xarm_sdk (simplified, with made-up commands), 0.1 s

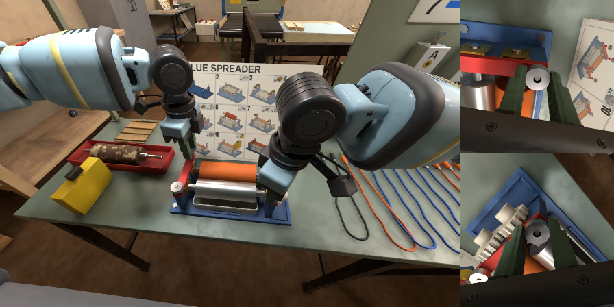R 402 -69 109, 1 0 -100, -85 52 -1, 27. L 515 150 110, 0 1 -100, 99 -12 0, 25. Base. Head 6 46. Camera 206 8 428, 69 7 -72, 10 -100 0
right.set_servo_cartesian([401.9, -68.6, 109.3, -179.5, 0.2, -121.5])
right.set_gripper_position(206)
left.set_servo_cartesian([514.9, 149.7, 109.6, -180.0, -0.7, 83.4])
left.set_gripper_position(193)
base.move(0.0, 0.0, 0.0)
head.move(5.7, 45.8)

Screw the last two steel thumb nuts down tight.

right.set_servo_cartesian([401.9, -68.5, 109.3, -179.5, 0.2, -148.5])
right.set_gripper_position(0)
left.set_servo_cartesian([516.0, 149.8, 109.6, -179.5, -0.5, 56.4])
left.set_gripper_position(2)
